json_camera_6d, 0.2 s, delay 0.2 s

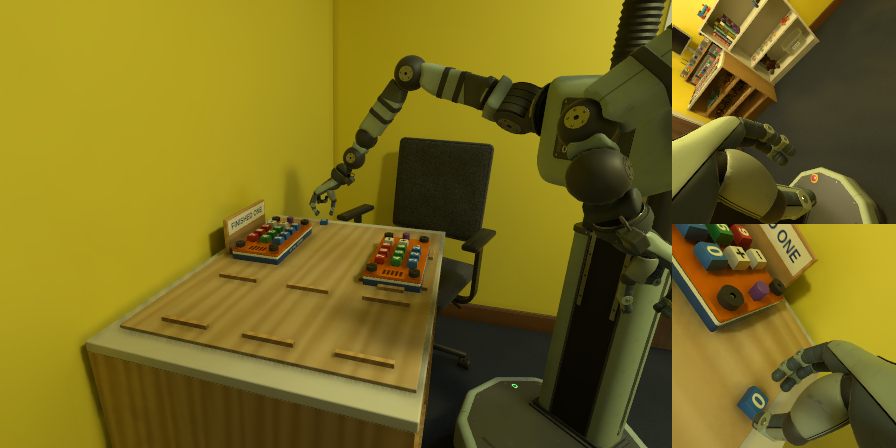R -39 -39 1261, 1 94 34, -99 -4 15, 32, tips 12 17 105, 20 61 105, 5 61 105, -9 34 55. L 423 112 526, -1 94 33, -100 -1 2, 35, tips 12 -15 104, 20 -63 105, 6 -63 105, -9 -34 56. Base. Camera 433, 0 -94 -33
{"right": {"position": [-0.039, -0.039, 1.261], "rotation": [-0.152, 0.334, -0.930, -0.988, -0.040, 0.147], "gripper": 0.032, "thumb": [0.012, 0.017, 0.105], "index": [0.020, 0.061, 0.105], "middle": [0.005, 0.061, 0.105], "ring": [-0.009, 0.034, 0.055]}, "left": {"position": [0.423, 0.112, 0.526], "rotation": [-0.027, 0.329, -0.944, -1.000, -0.015, 0.024], "gripper": 0.035, "thumb": [0.012, -0.015, 0.104], "index": [0.020, -0.063, 0.105], "middle": [0.006, -0.063, 0.105], "ring": [-0.009, -0.034, 0.056]}, "base": [0.000, 0.000, 0.000]}

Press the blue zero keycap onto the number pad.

{"right": {"position": [-0.041, -0.017, 1.270], "rotation": [-0.151, 0.332, -0.931, -0.988, -0.047, 0.144], "gripper": 0.032, "thumb": [0.012, 0.016, 0.105], "index": [0.020, 0.061, 0.106], "middle": [0.005, 0.061, 0.105], "ring": [-0.009, 0.034, 0.055]}, "left": {"position": [0.422, 0.112, 0.526], "rotation": [-0.027, 0.329, -0.944, -1.000, -0.015, 0.024], "gripper": 0.035, "thumb": [0.012, -0.015, 0.104], "index": [0.020, -0.062, 0.105], "middle": [0.006, -0.063, 0.105], "ring": [-0.009, -0.034, 0.056]}, "base": [0.000, 0.000, 0.000]}
